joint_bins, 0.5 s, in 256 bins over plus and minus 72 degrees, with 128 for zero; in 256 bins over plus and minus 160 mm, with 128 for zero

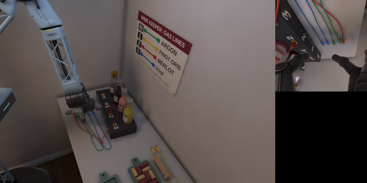R joints -47 43 -27 133 -74 -49 -76, 498 332 145, 5 57 -82, -100 -2 -8, 68, tips 0 -48 173, 30 124 157, 0 44 174, -30 125 157. Torso joints 602. Base. Camera 677 -432 942, 10 76 -64, 99 -3 12

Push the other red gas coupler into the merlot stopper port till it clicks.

99 130 123 124 76 148 159 109 128 128 128 128 128 128 128 128 128 128 128 128 128 128 128 128
